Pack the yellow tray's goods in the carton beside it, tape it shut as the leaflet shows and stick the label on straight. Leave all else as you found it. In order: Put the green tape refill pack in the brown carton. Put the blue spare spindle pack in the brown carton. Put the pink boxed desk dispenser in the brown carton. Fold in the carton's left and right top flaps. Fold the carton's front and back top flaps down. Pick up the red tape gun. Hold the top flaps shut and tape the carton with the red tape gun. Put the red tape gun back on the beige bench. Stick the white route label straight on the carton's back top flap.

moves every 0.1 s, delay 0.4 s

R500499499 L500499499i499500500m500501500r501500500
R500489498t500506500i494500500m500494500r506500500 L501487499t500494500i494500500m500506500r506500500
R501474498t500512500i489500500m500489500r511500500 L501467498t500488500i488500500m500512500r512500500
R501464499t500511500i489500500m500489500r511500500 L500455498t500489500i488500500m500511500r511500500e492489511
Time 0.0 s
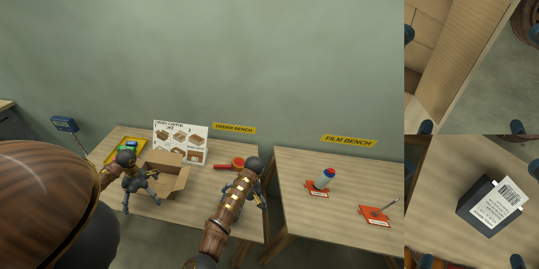C541 R551708357500600500412500547195t500390679i609500679m500609679r391500679e497645269 L418704364500600500588500453195t500610679i610500679m500390679r390500679e366643274 E528541

R500462499t500509500i489500500m500489500r511500500e490482512 L500453498t500491500i489500500m500511500r511500500e491487514
R500463499t500506500i489500500m500489500r511500500e483471515 L500466499t500494500i489500500m500511500r511500500e494490512
R500464499t500505500i489500500m500489500r511500500e478462517 L501485499t500495500i489500500m500511500r511500500
R500473498t500505500i489500500m500489500r511500500e483469513 Lt500494500i489500500m500511500r511500500
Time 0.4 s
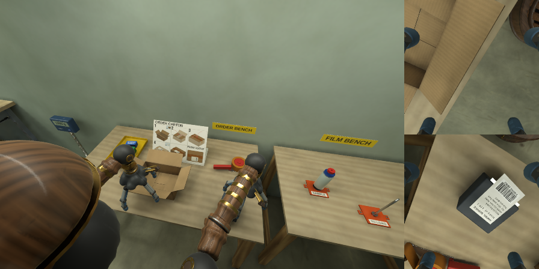C541 R551698357500600500412500547178t500401679i599500679m500599679r401500679e496642270 L418692364500600500588500453178t500599679i598500679m500401679r401500679e364640276 E528541

Rt500507500i489500500m500489500r511500500e493486506 Lt500493500i489500500m500511500r511500500
R501498498t500508500i489500500m500489500r511500500 Lt500492500i489500500m500511500r511500500
Rt500508500i489500500m500489500r511500500 Lt500492500i489500500m500511500r511500500
Rt500508500i489500500m500489500r511500500 Lt500491500i488500500m500512500r512500500
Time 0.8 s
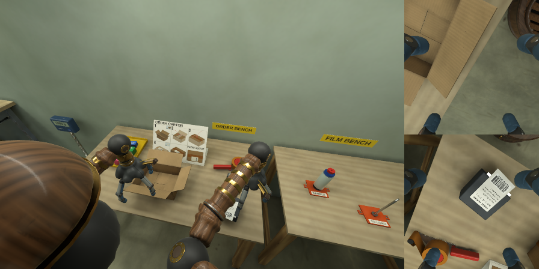C541 R551684357500600500412500547158t500409679i586500679m500586679r414500679e488629276 L418683364500600500588500453157t500591679i585500679m500414679r414500679e363638279 E528541

Rt500509500i489500500m500489500r511500500 Lt500491500i488500500m500512500r512500500
Rt500509500i488500500m500488500r512500500 Lt500491500i488500500m500512500r512500500
R500499498t500509500i488500500m500488500r512500500 L500499497t500491500i495500500m500505500r505500500
Rt500510500i488500500m500488500r512500500 L500498497t500490500i495500500m500505500r505500500
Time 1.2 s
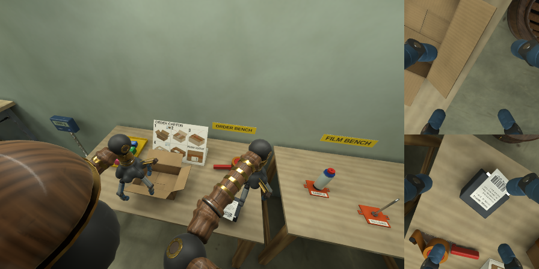C541 R551683357500600500412500547135t500419679i573500679m500573679r427500679e488629276 L418683364500600500588500453134t500581679i572500679m500428679r428500679e363638279 E528541

Rt500511500i487500500m500487500r513500500 Lt500488500
Rt500512500i487500500m500487500r513500500 Lt500497499i493500499m500507499r507500499
Rt500512500i487500500m500487500r513500500 Lt500487497i478500495m500522495r522500495
Rt500513500i487500500m500487500r513500500 Lt500499500i499500500m500502500r502500500
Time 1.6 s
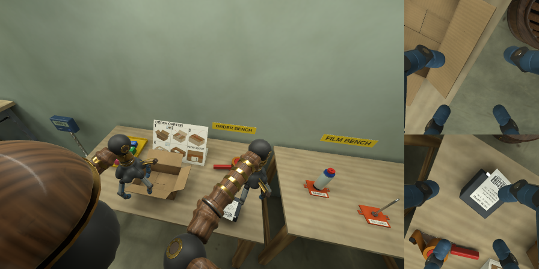C541 R551683357500600500412500547109t500430679i559500679m500559679r441500679e488629276 L418683363500600500588500453112t500569679i562500679m500437679r437500679e363638279 E528541

Rt500513499i487500499m500487499r513500499 Lt500498501i506500501m500494501r494500501
Rt500513499i487500499m500487499r513500499
Rt500513500i487500500m500487500r513500500
Rt500512500i488500500m500488500r512500500 L500500499501500500500
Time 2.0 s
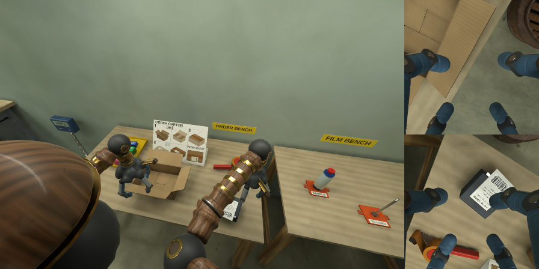C541 R551683357500600500412500547078t500446679i543500679m500543679r457500679e488629276 L418683363500600500588500453086t500557678i548500677m500452677r452500677e363638279 E528541

Rt500512500i488500500m500488500r512500500 L500501500
Rt500512500i494500500m500494500r506500500 L501501500501499500500
Rt500512500i495500500m500495500r505500500 L501502500502498500500
Rt500504500i497500499m500497499r503500499 L500503501503499499500e505507494
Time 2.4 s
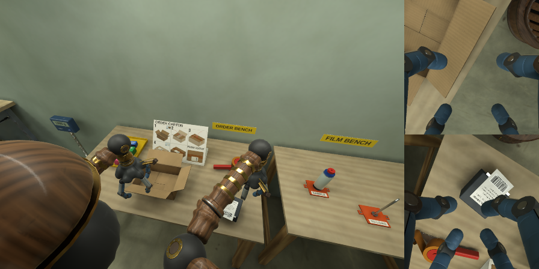C541 R551683357500600500412500547046t500462679i528500679m500528679r472500679e488629276 L418683363500600500588500453100t500560679i559500679m500441679r441500679e363638278 E528541

Rt500506496i486500493m500486493r514500493 L500503501503499499500e506509493
Rt500502500i499500500m500499500r501500500 L500503501503498500500e506508494
Rt500504499i495500498m500495498r505500498 L500504502503498500500e506507494
Rt500512494i485500491m500485491r515500491 L500504503504498499500e507508493
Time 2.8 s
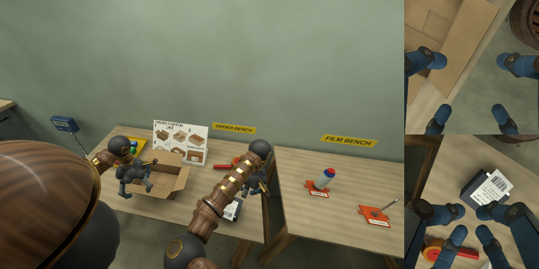C541 R551683357500600500412500547025t500476679i521500679m500521679r479500679e488629276 L418685364501600503589501454100t500560679i559500679m500440679r440500679e364639277 E528541

Rt500523486i469500478m500469478r531500478 L499504503504498499500e507509491
Rt500497502i506500503m500506503r494500503 L499504504505497500500e509510491
Rt500494504i506502503m500505503r494502503 L499505505505497500500e510511491
Rt500494503i507501503m501506503r493501503 L499505504505497500500e510512491
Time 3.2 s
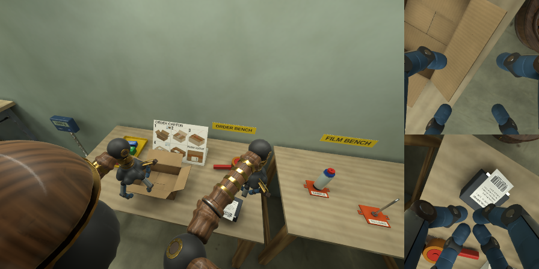C541 R551683357500600500412500547011t500482676i512500675m500512675r488500675e488629276 L418687366502600508590502457100t500560679i559500679m500440679r440500679e367643273 E528541

Rt500498502i507501503m500506503r493501503 L499505505506497500500e512513490
Rt500502499i498500499m500498499r502500499 L498504506506497500500e513513489
Rt500508496i489500494m500489494r511500494 L498503507507496500500e514513489
Rt500500501i503500502m500503501r497500502 L498503508507496500500e515513489
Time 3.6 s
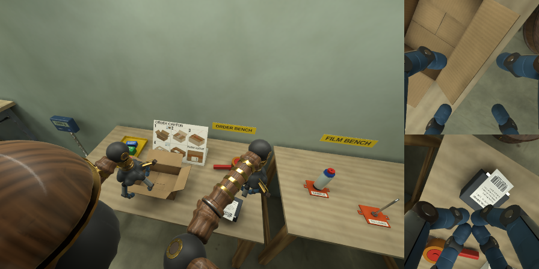C541 R551683357500600500412500547014t500481677i514500676m500514676r486500676e488629276 L417689369502599515592504461100t500560679i559500679m500440679r440500679e371648269 E528541

L498503508507496500500e517514490
L497502509508496501500e518515490
L495500509508495502500e519515490
Ri501500500r499500500 L495499510509495502500e521515491
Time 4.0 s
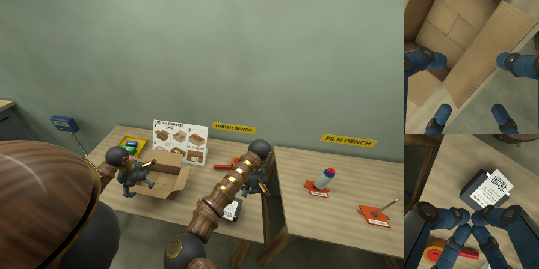C541 R551683357500600500412500547008t500484676i512499675m500512675r488500675e488629276 L416691373501597524594507467100t500560679i559500679m500440679r440500679e377654264 E528541

L495499511509495502500e522515491
L494497511509495502500e523515492
L493496511509495502500e525515493
L493495511509495502500e526515494
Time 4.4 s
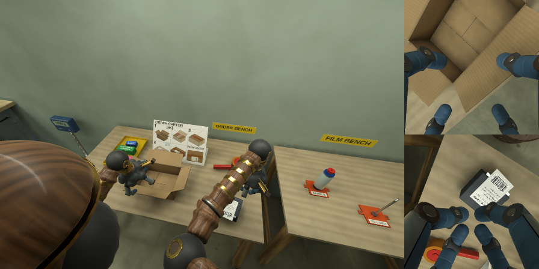C541 R551683357500600500412500547019t500481679i519500679m500519678r481500679e488629276 L414692378498594534596512474100t500560679i559500679m500440679r440500679e383659261 E528541

L493494511509495503500e527515496
L494494511509496503500e529514497
L495493510508496503500e530514499
L497494509507497503500e531513501
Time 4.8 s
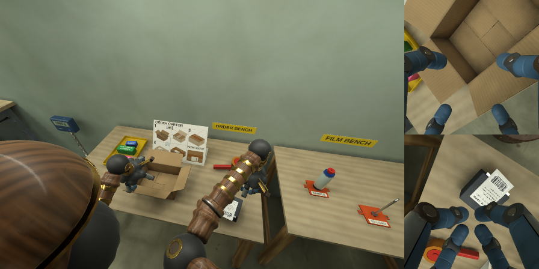C541 R551683357500600500412500547019t500481679i520500679m500519678r480500679e488629276 L410691385492588547597518485100t500560679i559500679m500440679r440500679e397667256 E528541

L501496508505498503500e531513502
L505498507504500502500e530511504
L509501506502502501500e530510505
L513503505501505500500e529509507
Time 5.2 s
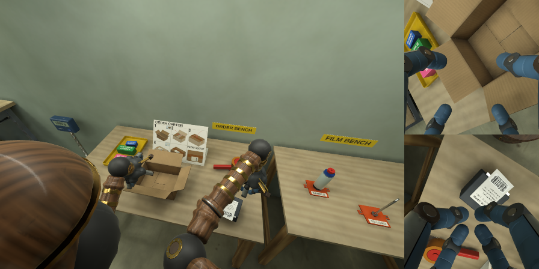C541 R551683357500600500412500547019t500481679i520500679m500519678r480500679e488629276 L408688390486582556597522492100t500560679i559500679m500440679r440500679e406672255 E528541

L518505504500507499500e528509508
L522507503498509498500e527508510
L526508503497512498500e526506511
L528508503497514498500e524505512
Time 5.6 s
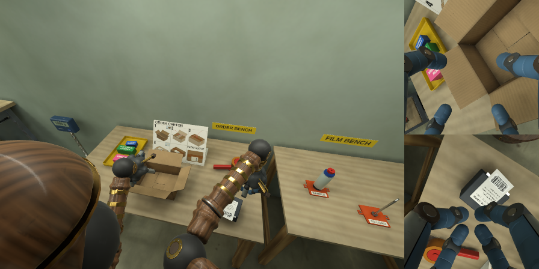C541 R551684357500600500412500547019t500481679i520500679m500519678r480500679e487629276 L411689394486579560596525490100t500560679i559500679m500440679r440500679e422678257 E528541

L529507502497516498500e523505513
L530506502498518497500e522504514
L529503502499519497500e520503516
L527500503500519498500e519502517
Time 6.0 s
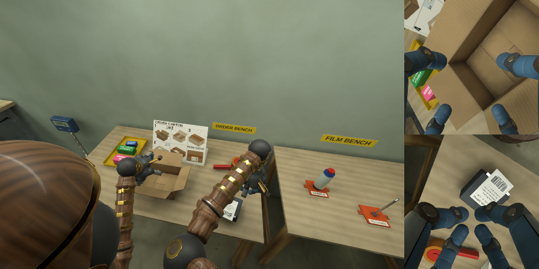C541 R551683357500600500412500547019t500481679i520500679m500519678r480500679e487629276 L421692396497581559594522475100t500560679i559500679m500440679r440500679e430680259 E528541

L526498504501519498500e517502519
L525495505502520498500e515501520
L524492505504521499500e514500521
L521489506506521499500
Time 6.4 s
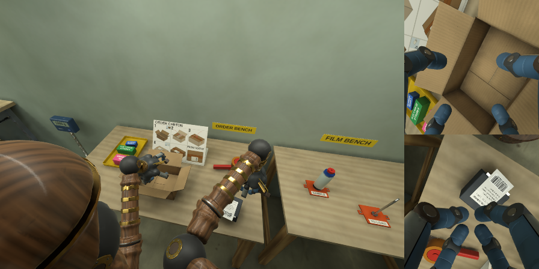C541 R551683357500600500412500547019t500481679i520500679m500519678r480500679e487629276 L436695397518582555582518446100t500560679i559500679m500440679r440500679e441681266 E528541

L519486507507521499500
L518484507508521499500
L515481508510521500500
L513479508511521500500e504497524
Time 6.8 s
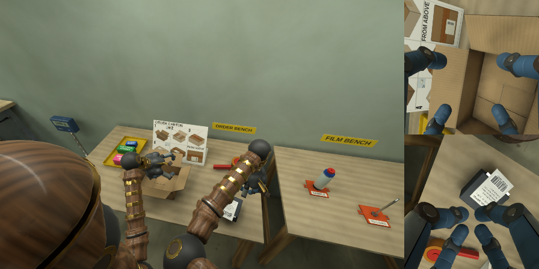C541 R551683357500600500412500547019t500481679i520500679m500519678r480500679e487629276 L447692400536578551562521424100t500560679i559500679m500440679r440500679e446682273 E528541

L511478507512521501500e500496523
L509474508516523501500e498496526
R500499498 L507471509517523501500e497495528
L505471508516521502500e495494527
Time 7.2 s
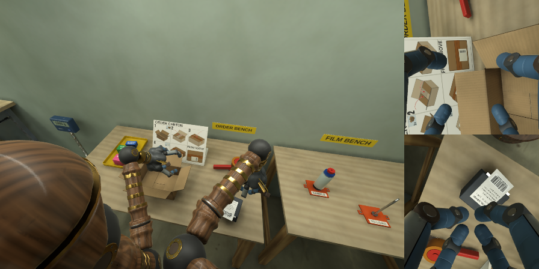C541 R551683357500600500412500547019t500481679i520500679m500519678r480500679e487629276 L453685404550572548539531413100t500560679i559500679m500440679r440500679e449681281 E528541

L504470508516520502500e493493527
L503467508517519502500e491493528
L504461510518518502500e489491531
L506455513517517502500e486487534
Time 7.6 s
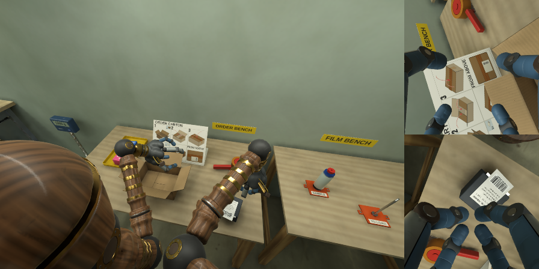C542 R551683357500600500412500547019t500481679i520500679m500519678r480500679e487629276 L458672408565562544505554416100t500560679i559500679m500440679r440500679e448679293 E528541

L508452515515515502500e484484537
L510451515513512502500e483483537
L512452513510510502500e483482535
L512453512508509502500e482480534
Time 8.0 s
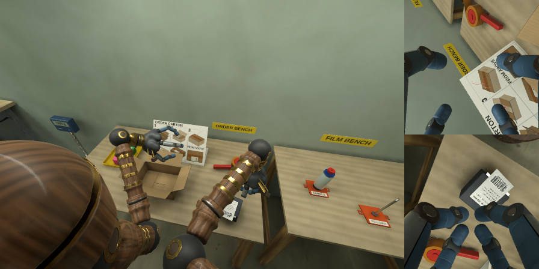C542 R551683357500600500412500547019t500481679i520500679m500519678r480500679e487629276 L460655413575553539481574435100t500560679i559500679m500440679r440500679e443675306 E528541

L513455510506508503500e482479532
L513458508505506503500e481478530
L513460506505505504500e481478527
L512463504504505504500e480477526
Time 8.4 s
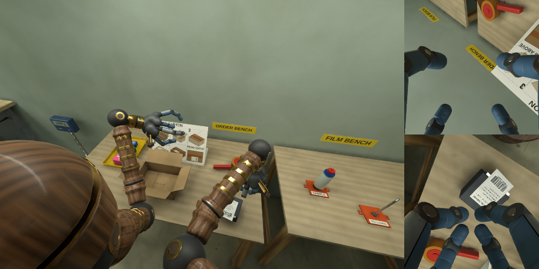C542 R551683357500600500412500547019t500481679i520500679m500519678r480500679e487629276 L465634420579551534468582452100t500560679i559500679m500440679r440500679e435667321 E528541

L511465503503505505500e480475524
L510469501503505505500e479474523
L509472500502505506500e479474520
L507475499501504507500e479474519
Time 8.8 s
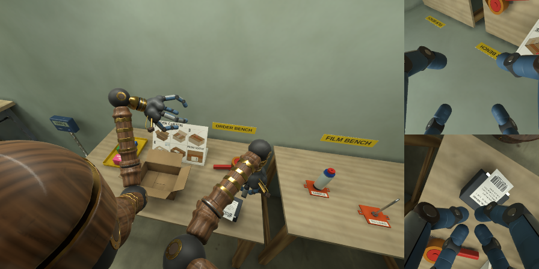C542 R551683356500600500412500547019t500481679i520500679m500519678r480500679e487629275 L470617423579554530459582461100t500560679i559500679m500440679r440500679e426657334 E528541

L506477498501503507500e478473517
L505481496501503507500e478474514
L504483496500503507500e479473513
L503486496499502508500e479473511
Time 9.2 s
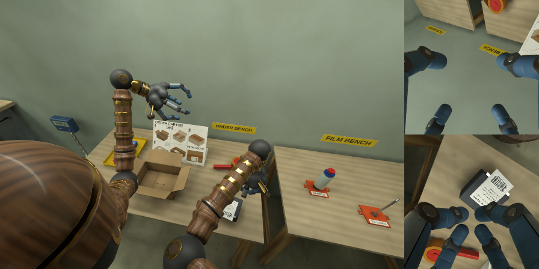C542 R551683356500600500412500547019t500481679i520500679m500519678r480500679e487629275 L474606424575560526449579466100t500560679i559500679m500440679r440500679e419648341 E528541

L501489496499502508500e479473510
L499491495499502508500e479473508
L498493496499501509500e480473507
L497495496498500509500e480473505
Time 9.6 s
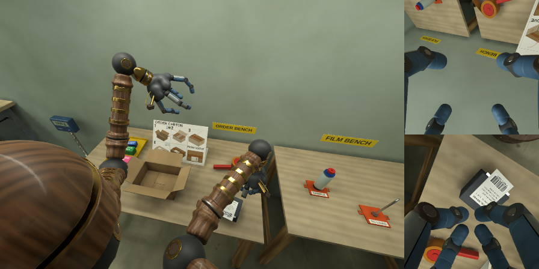C542 R551683356500600500412500547019t500481679i520500679m500519678r480500679e487629275 L475599423568570523437571468100t500560679i559500679m500440679r440500679e407633349 E528541

L496497495498500508500e481474504
L494498495498500508500e482475502
L492500495497499509500e482475501
L492501495497499509500e483474501
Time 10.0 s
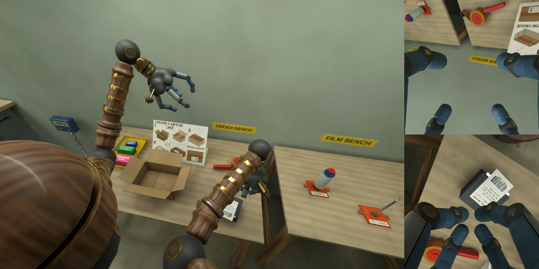C542 R551683356500600500412500547019t500481679i520500679m500519678r480500679e487629275 L474596422558579520428561467100t500560679i559500679m500440679r440500679e398621352 E528541

L491501495497498508500e484476500
L489502495497498508500e485477499
L488503495497498508500e485477498
L488503496497498508500e486477498
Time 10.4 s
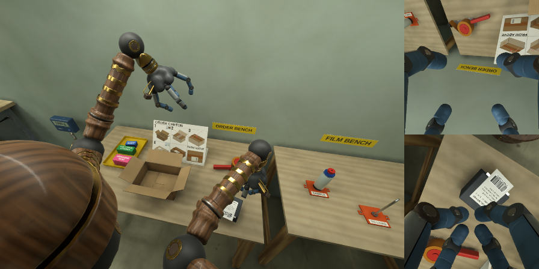C542 R551683356500600500412500547019t500481679i520500679m500519678r480500679e487629275 L470597421547587517421550464100t500560679i559500679m500440679r440500679e390609353 E528541

L487503496497498507500e488478498
L487503495497497507500e488478497
L486504495497497507500e489481496
L486504495497497507500e491481497
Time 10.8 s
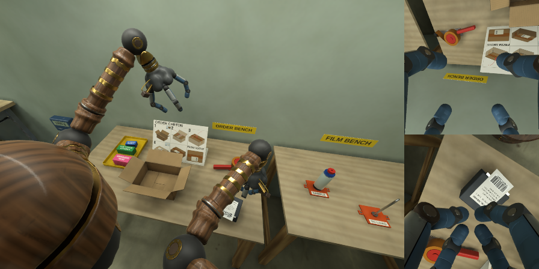C542 R551683356500600500412500547019t500481679i520500679m500519678r480500679e487629275 L465599419535593514417538459100t500560679i559500679m500440679r440500679e383599352 E528541

L486504495497497507500e490480496
L486504495497497506500e491481496
L486503495497497505500e493486496
L486503495497497505500e494485497
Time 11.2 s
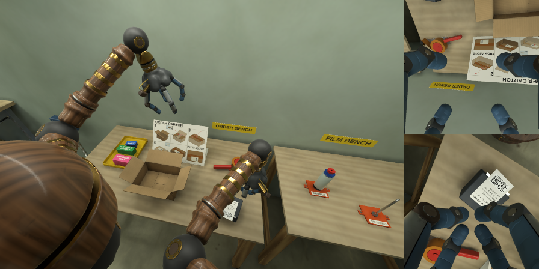C542 R551683356500600500412500547019t500481679i520500679m500519678r480500679e487629275 L458602418524596511415527454100t500560679i559500679m500440679r440500679e378590350 E528541

L487503495497497506500e494484497
L487502495498497505500e495486497
L488502495498497504500e495489496
L488503495498497504500e496490497
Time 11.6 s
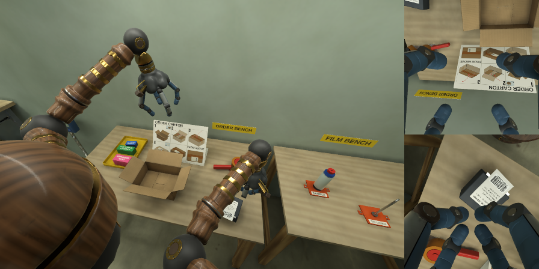C542 R551683356500600500412500547019t500481679i520500679m500519678r480500679e487629275 L451604416515599507416517449100t500560679i559500679m500440679r440500679e374582347 E528541

L489502495498498504500e496489497
L490501495498498504500e497490498
L491500496498498503500e498491498
L492501496499498503500e498495498
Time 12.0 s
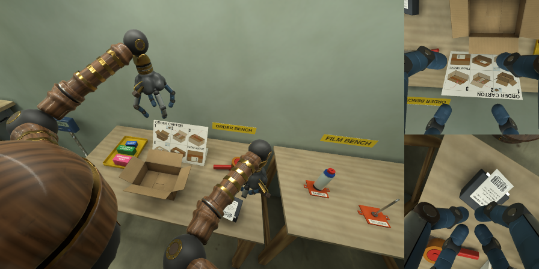C542 R551683356500600500412500547019t500481679i520500679m500519678r480500679e487629275 L445606415508600504417509444100t500560679i559500679m500440679r440500679e371577345 E528541

L494501496499498502500e497494500
L495501496499498502500e499495499
L495498497499499502500
L496500497
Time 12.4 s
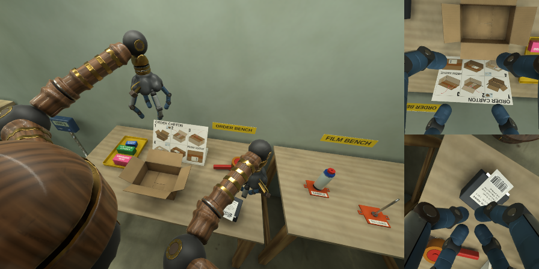C542 R551684356500600500412500547019t500481679i520500679m500519678r480500679e488629275 L440608414503600502419503442100t500560679i559500679m500440679r440500679e369573344 E528541

hold
L499498498500499501500
hold
L501499498500500500500
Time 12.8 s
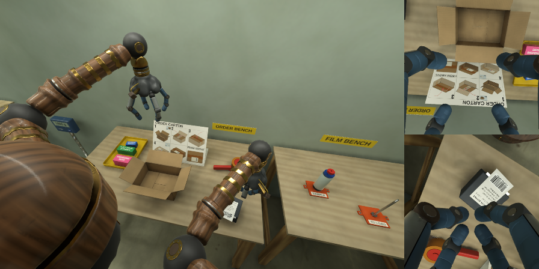C542 R551685356500600500412500547019t500481679i520500679m500519678r480500679e488629275 L438609413501600500420501440100t500560679i559500679m500440679r440500679e368572343 E528541

L501499498
hold
hold
hold
hold
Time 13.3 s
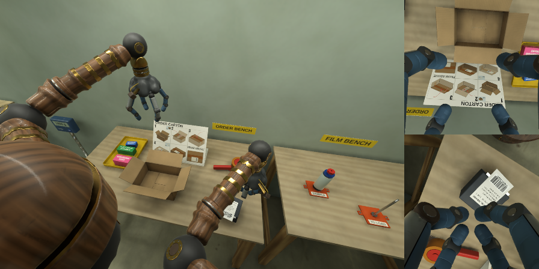C542 R551684356500600500412500547019t500481679i520500679m500519678r480500679e488629275 L438609413500600500420500440100t500560679i559500679m500440679r440500679e368572343 E528541

L501498497
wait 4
R502498499
R503497501501500500500
R505495502502499500500
R507493503502499500500
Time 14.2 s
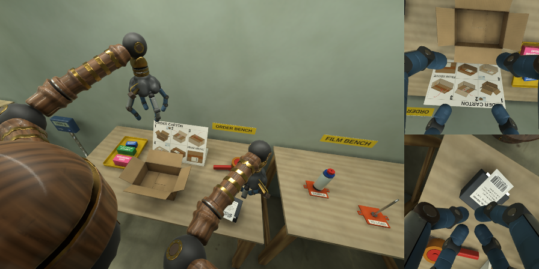C542 R551684356500600500412500547019t500481679i520500679m500519678r480500679e488629275 L438609413500600500420500440100t500560679i559500679m500440679r440500679e368572343 E528541

R508492504503499500500e507502505
R510491506504498499500e508503505
R513489507504497499500e508502507
R514486508505497499500e510501509
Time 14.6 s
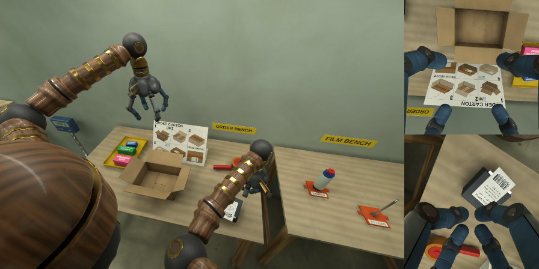C542 R553683358500600502411499546019t500481679i520500679m500519678r480500679e489629276 L438609413500600500420500440100t500560679i559500679m500440679r440500679e368572343 E528541

R515485509505497499500e511502508
R517483510506497499500e512502509
R519482511506496499500e513503509
R520480511507496498500e514503510
